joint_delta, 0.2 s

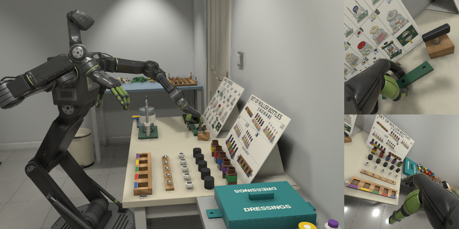R joints 121 99 -93 122 -94 82 -157, 365 -426 312, -1 0 -100, 100 0 -1, 96, tips 15 -12 123, 21 106 124, 4 106 125, -13 107 122, -28 104 102. L joints 80 34 -108 81 44 -56 86, 598 200 16, -1 0 -100, -97 -26 1, 32, tips 15 -22 124, 24 -71 125, 6 -69 125, -10 -40 66, -21 -39 60. Torso joints 436. Base. Camera 806 -1506 597, -18 94 -28, 98 18 -3

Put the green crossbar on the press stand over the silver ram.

Rt500500500 L500500500500500500500493t500498500i500504500m500505500r500500500l499500499 B500500500
